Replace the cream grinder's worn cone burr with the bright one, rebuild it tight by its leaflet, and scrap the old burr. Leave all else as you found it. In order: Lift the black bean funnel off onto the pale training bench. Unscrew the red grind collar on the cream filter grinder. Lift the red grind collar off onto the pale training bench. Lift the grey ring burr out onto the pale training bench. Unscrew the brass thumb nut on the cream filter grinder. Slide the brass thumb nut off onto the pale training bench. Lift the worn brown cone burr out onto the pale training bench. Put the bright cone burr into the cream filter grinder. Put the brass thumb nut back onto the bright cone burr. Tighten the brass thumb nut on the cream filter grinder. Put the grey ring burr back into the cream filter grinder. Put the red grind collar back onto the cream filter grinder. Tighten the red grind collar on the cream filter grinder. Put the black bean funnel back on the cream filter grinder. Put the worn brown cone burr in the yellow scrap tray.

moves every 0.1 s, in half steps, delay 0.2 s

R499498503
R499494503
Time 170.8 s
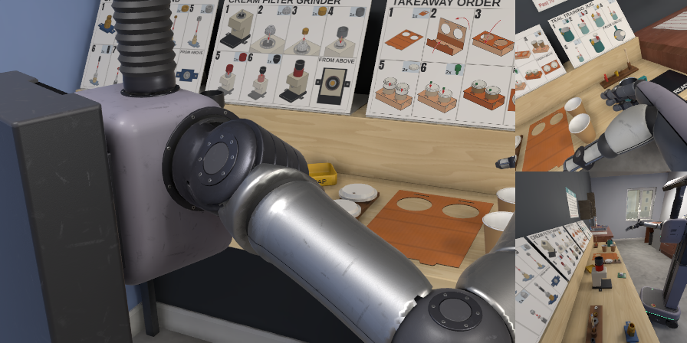C521 R589585464469538587595510529081t513490603i518589604m503590605r489590602e534583362

R499480503e500482500
R498460501e500464500
R498444501e500450500
R498438501e500444500
R499442503e500444500
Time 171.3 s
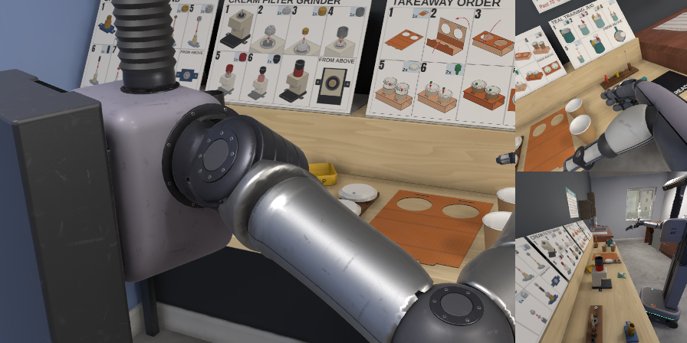C521 R589581464469538587595510529081t513490603i518589604m503590605r489590602e534579362

R499454503e497450499
hold
hold
hold
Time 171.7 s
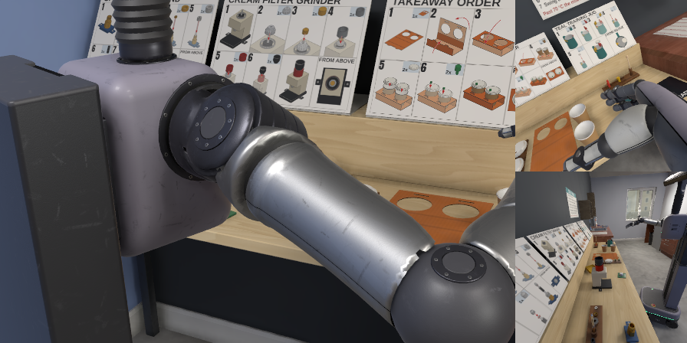C521 R589573464469538587595510529081t513490603i518589604m503590605r489590602e534571362

hold
hold
R497498503
R494500511495500498500
R484504529485498496500
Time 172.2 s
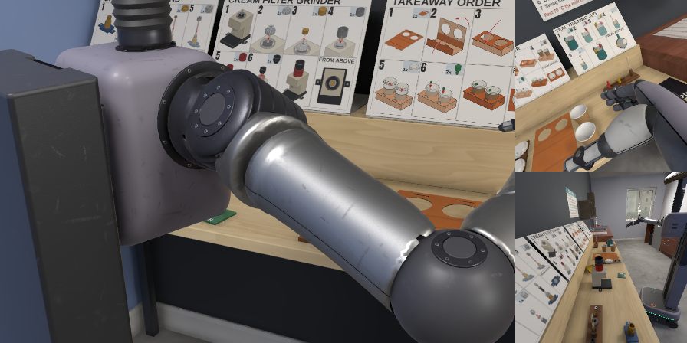C521 R589572464469538587595511529081t513490603i518589604m503590605r489590602e534571362

R473508553474494490500
R456514579467492484500
R437520600462488479500
R419526613465484476500
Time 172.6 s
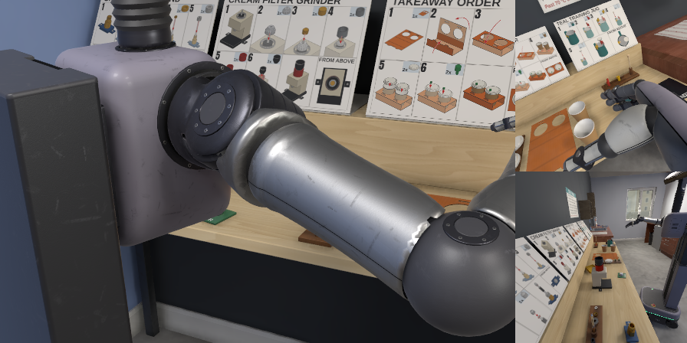C521 R586574470469548582595510530081t513490603i518589604m503590605r489590602e538564364

R403528617469478474500e571406571
R394530611477474477500
R394528597483474481500
R409524576490478487500
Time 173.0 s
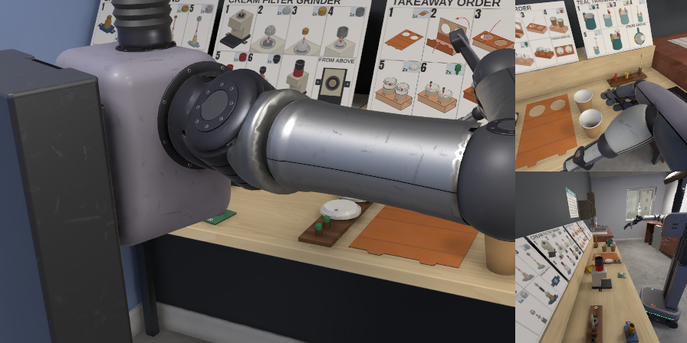C521 R573578486469566568592504538081t513490603i518589604m503590605r489590602e549549374

R436516548496484491500
hold
hold
R493500503
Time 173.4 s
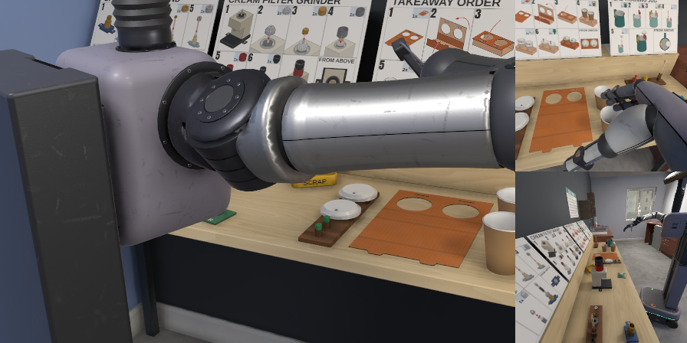C521 R562582496467571563588500547081t513490603i518589604m503590605r489590602e554543382

hold
hold
hold
hold
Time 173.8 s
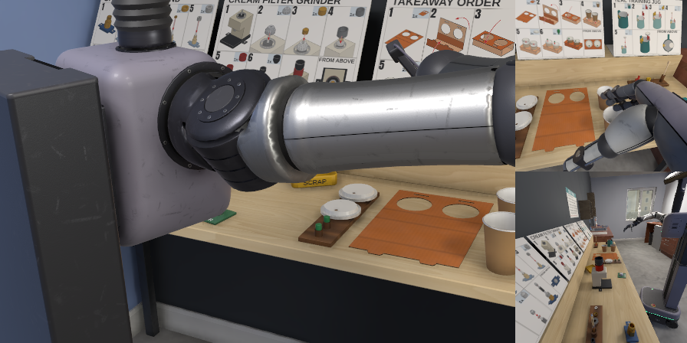C521 R561582496466571562588500548081t513490603i518589604m503590605r489590602e554543382

hold
hold
R496498502
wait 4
B501503502
B504510505
B508519510
R498500510498500501500 B512528515
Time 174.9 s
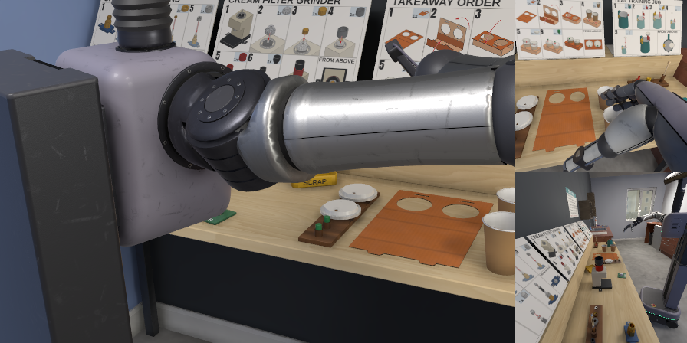C521 R560582496466570562588500548081t513490603i518589604m503590605r489590602e554543385

B515535519
B518543523
B520549527
B522555530
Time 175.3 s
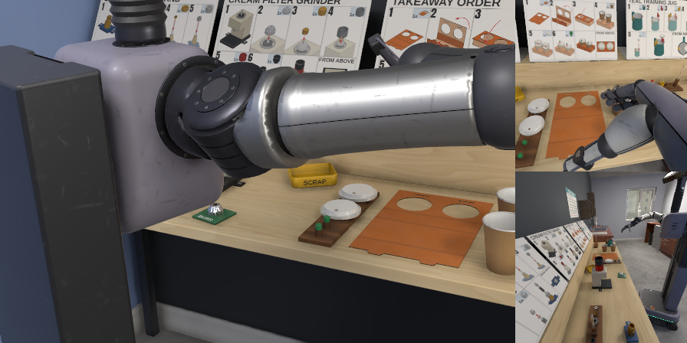C521 R554582515463571560585500552081t513490603i518589604m503590605r489590602e553543405

B523560532
B525564534
B526566536
B526566536
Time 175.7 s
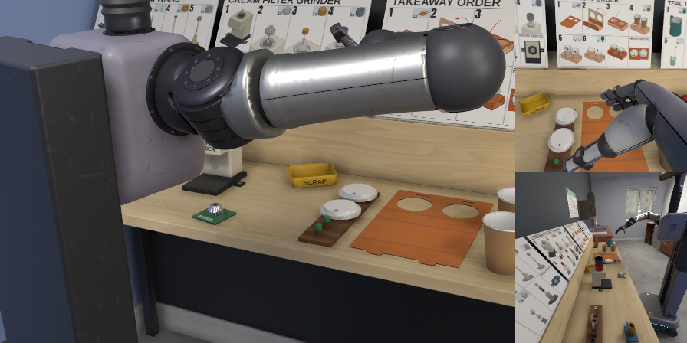C521 R542582543459571557581500558081t513490603i518589604m503590605r489590602e549543430

B526567536
B526566536
B525564535
B524560532
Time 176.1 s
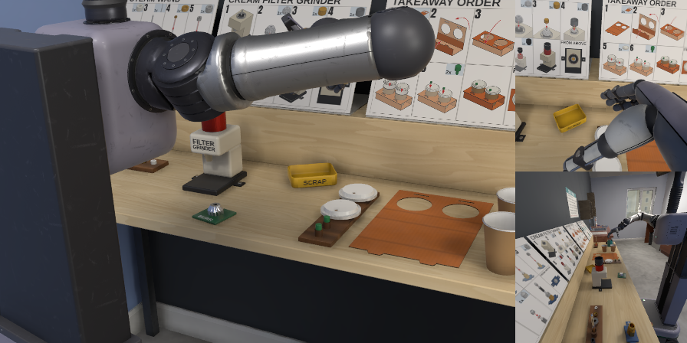C521 R521582580453571553575500567081t513490603i518589604m503590605r489590602e541543468

B522555530
B520549527
B518543524
B515536519
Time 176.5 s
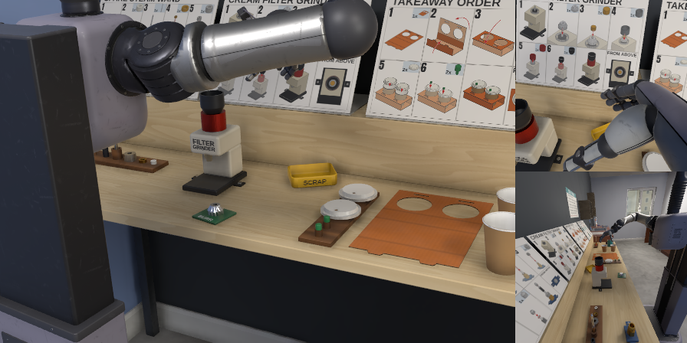C521 R496582615447571547567500574081t513490603i518589604m503590605r489590602e527543508

B512528515
B508520511
B505511506
hold
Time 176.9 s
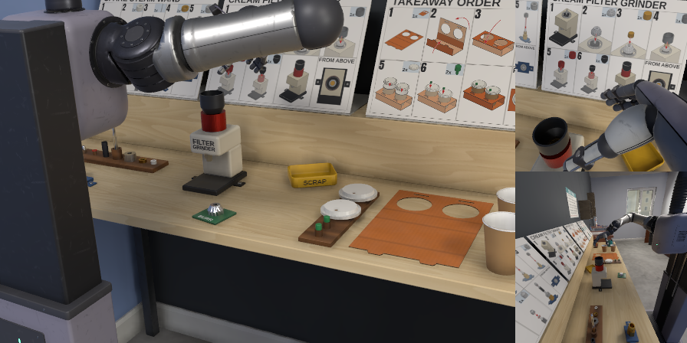C521 R483582632445571544563500578081t513490603i518589604m503590605r489590602e519543525

hold
hold
hold
hold
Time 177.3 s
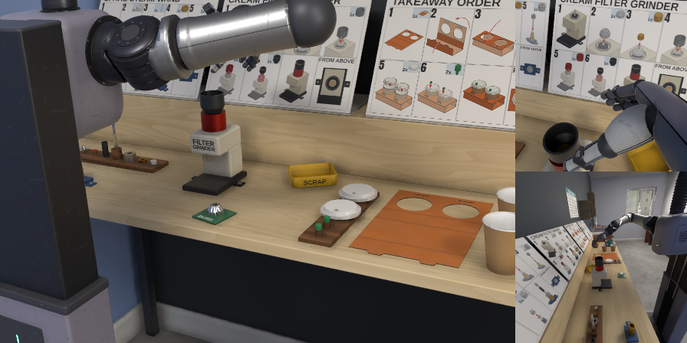C521 R481582633445571544563500578081t513490603i518589604m503590605r489590602e519543526

hold
Rr500499500
Ri501500500r500485501
Ri502500500m501500500r501459492
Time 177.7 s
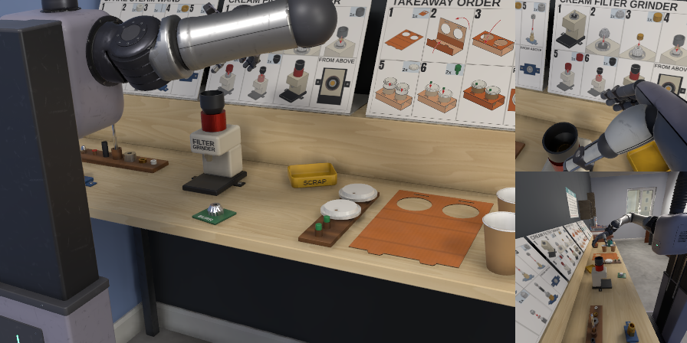C521 R481582633445571544563500578081t513490603i518589604m503590605r489590602e519543526

Rm502500500r502447467
Rr502462457
Rr502484466
hold
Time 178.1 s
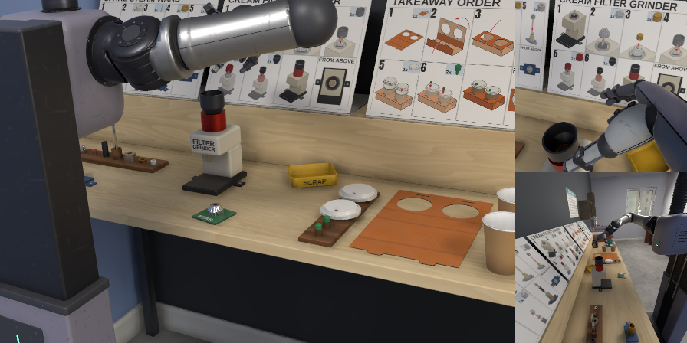C521 R481582633445571544563500578081t513490603i519589604m504590605r490549593e519543526

Rr500499494
R496502502t500503501i500495501m500497500r500500495
R486522508t500505501i500492501m500495500
R475546518500502500500m500495500
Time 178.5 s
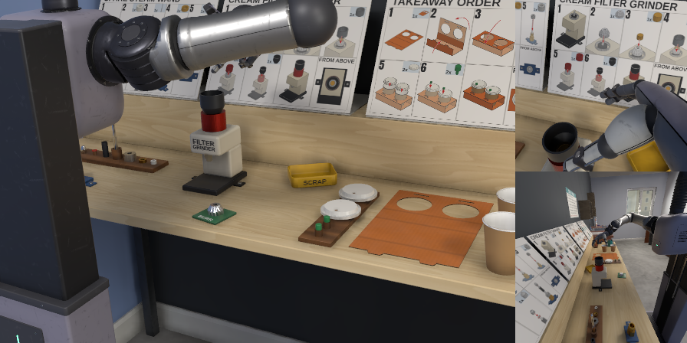C521 R481582633445571544563500578081t513489603i520589604m505590605r492533558e519543526

R464568527t500506500m500495500
R457580532500504500500t500502500m500499500
R456574533t500507501i500497500m500497500
R458562529t500503500
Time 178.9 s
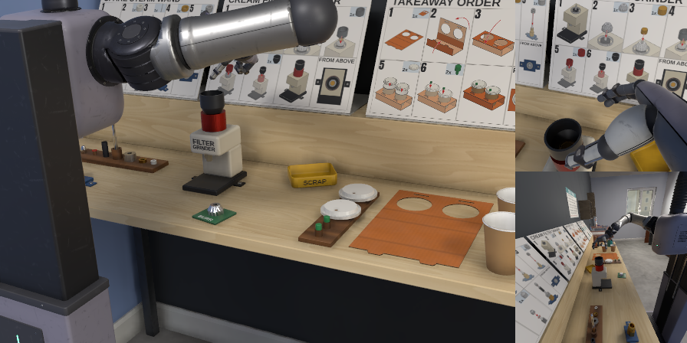C521 R479587635445571545563500578075t513495604i520581605m505584605r492533555e520543530

R462552528t500505500i500495500m500495500
R465544524t500503500i500495500m500495500
R473530518t500504500i500495500m500495500
R483516512t500505500i500495500m500495500
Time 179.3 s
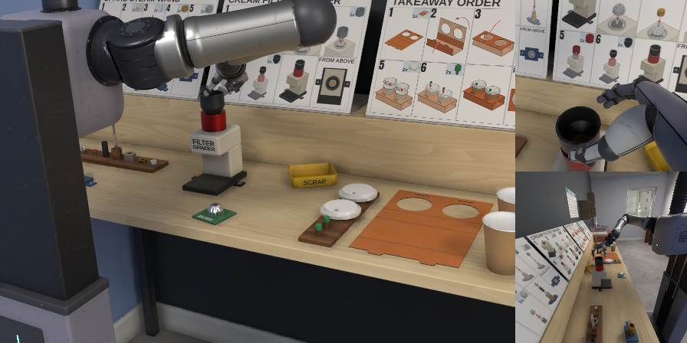C521 R473598640446571545564500577066t513500605i520578605m505581605r492533555e520546541

Ri500495500m500495500
Rt500504500i500495500m500495500
Rt500499500i501500500m500495500
Rm500495500
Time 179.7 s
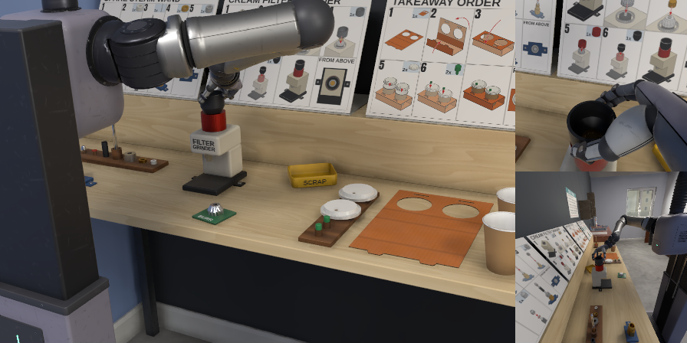C521 R470602642446571545564500577056t513505605i520572605m505575605r492533555e520547546

Rt500504500i500498500m500499500
Rt500514500i499494500m500496500r500501498
R497496499t501522498i499490499m500493498r500500497
R498480501t501522497i499490499m500491498
R494462501i499488499m500490498r500500498
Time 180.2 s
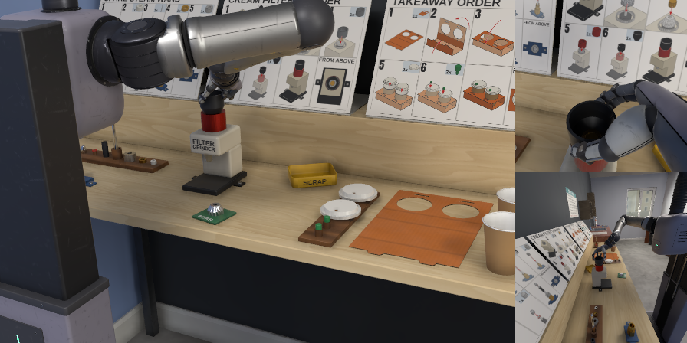C521 R470602642446571545564500577054t513505605i520571605m505572605r492534555e520547547

R469454499r500500498
R437458495r500500498e494484527
R401476494r500500498
R379498493
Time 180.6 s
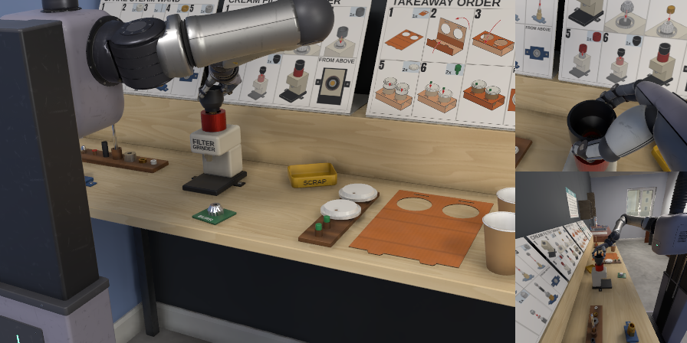C521 R469598642446571545564500577052t513507604i520571605m505571605r492534552e520545546

R370524492r500500498
R370548494
R378568495
R386584496r500501499e445570617
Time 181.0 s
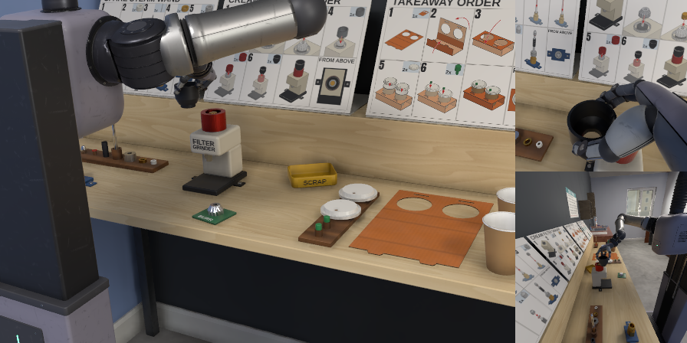C521 R450597641446571545564500577052t513507604i520571605m505571605r492534549e515546562

R394594497
R400602496
R404608497
R407610498r499501499e425598568
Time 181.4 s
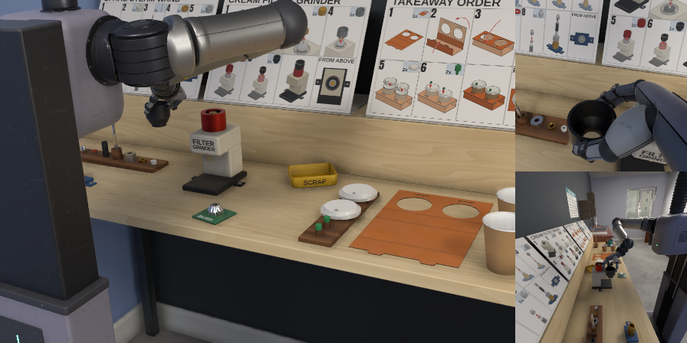C521 R433610640446571545564500577052t513507604i520571605m505571605r492535548e506557580

R411612496e421602555
R412610495e418600543
R423596495e424586531
R435580496
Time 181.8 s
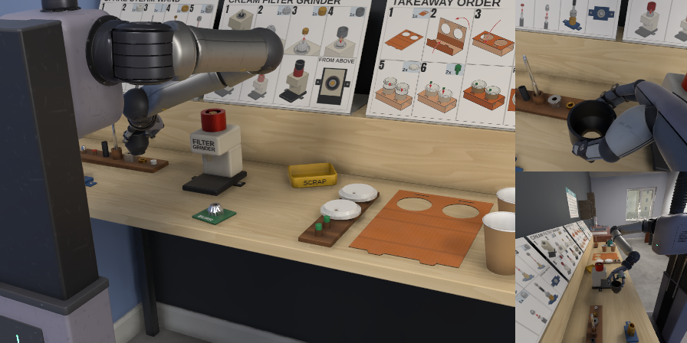C521 R421625640446571545564500577052t513507604i520571605m505571605r491535547e497568588

R457552497
hold
hold
hold
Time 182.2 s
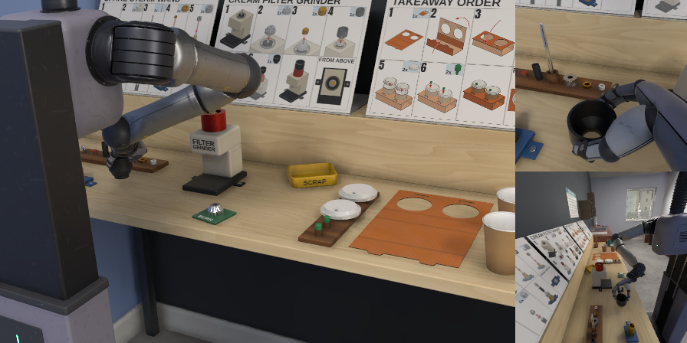C521 R410639640446571545564500577052t513507604i520571605m505571605r491536547e487580592

hold
hold
R500512500
R500522500
R502528499
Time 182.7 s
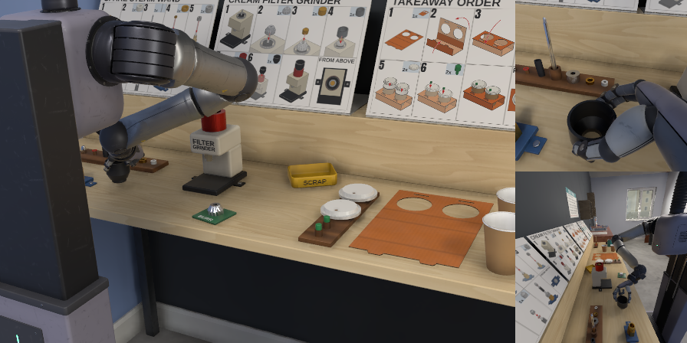C521 R409640640446571545564500577052t513507604i520571605m505571605r491536547e486581592

R499524498t501516499i500491500m500492499
Rt500505500i500497500m500497500
Rt500499500i500501500m500501500
Rt500498500i500502500m500502500
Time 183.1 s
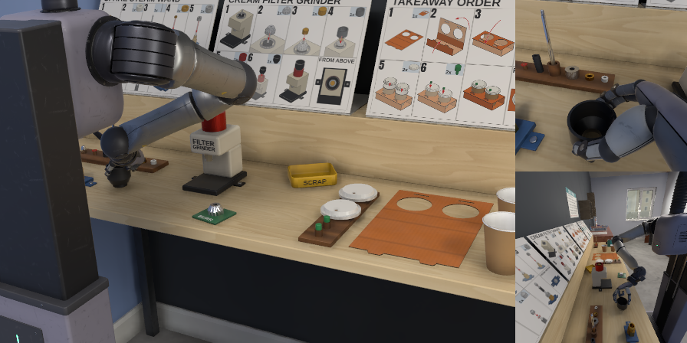C521 R410644640446571545564500577052t513507604i520571605m505571605r491536547e485583592

R500500500t500497500i500503500m500504500
Rt500496500i500504500m500504500
Rt500490500i499510500m500511500r500499504
Rm500508500r501498505
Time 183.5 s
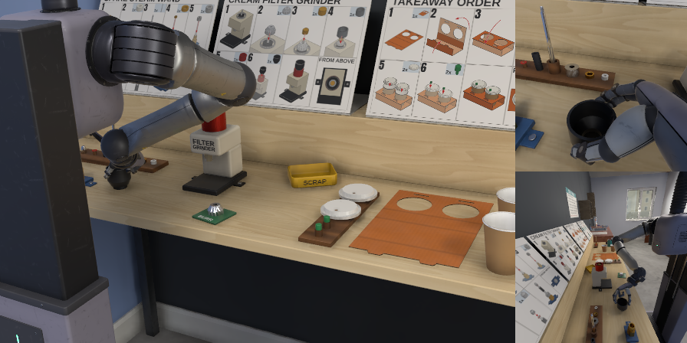C521 R410644640446571545564500577059t513503604i520575605m505575605r491536547e485583592

Rt500495500m500506500r501498505
R499494498i500502500r500499505
R499474498
R502448499499500498500
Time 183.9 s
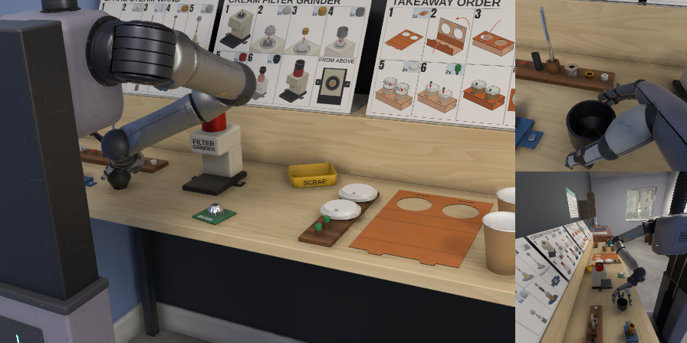C521 R410644640446571545564500577076t513495604i520584605m505583605r492533553e485583592

R523424503490508493500
R547410508481516487500e533430505
R568400509472524482500e536420502
R577398510470526481500e536416497
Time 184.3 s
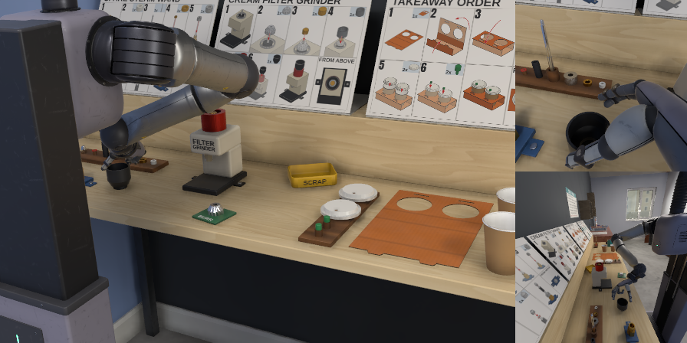C521 R413635640449574544567501574076t513495604i520584605m505584605r491533555e488576593

R581398510467528480500e532416494
R584402511466528478500e529420491
R584404511466528478500
R587410509466528478500
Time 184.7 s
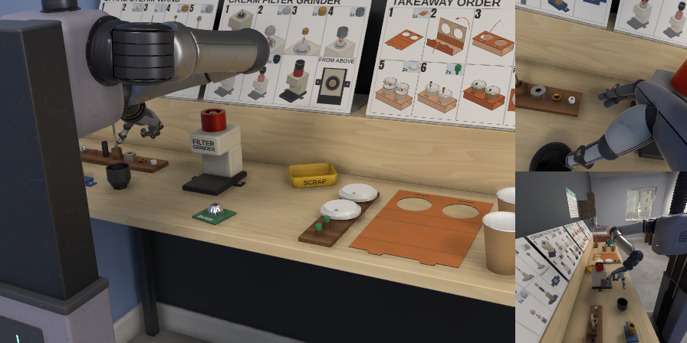C521 R424622641462584539576505565076t513495604i520584605m505584605r491533555e492567593

R590418510466528478500
R594428509466528478500
R599438506466528478500
R603450505467530480500
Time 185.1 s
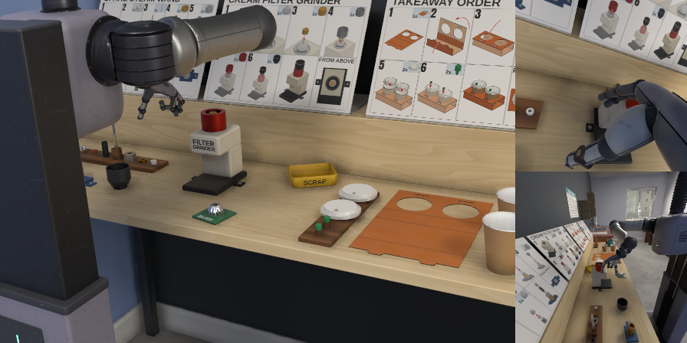C521 R440608643479594526586506550076t513495604i520584605m505584605r491533555e497553590

R608462502467530480500e510448483
R612476501467528480500e507444482
R602488498470524483500e503446483
R584496498476520485500e501462488
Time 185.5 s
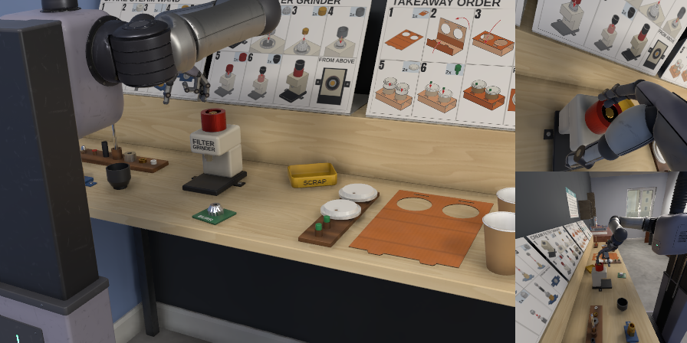C521 R455602643491599513593504537076t513495604i520584605m505584605r491533555e499547588

R556498497
R530500498
hold
R502500499499502498500
